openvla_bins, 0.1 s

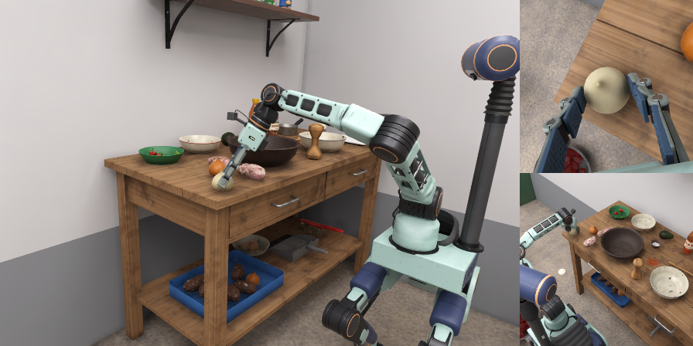R -105 13 1121, -54 81 23, -1 -27 96, 60. Camera 946, 5 -96 -28

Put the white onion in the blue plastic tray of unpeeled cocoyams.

129 119 125 128 128 128 93
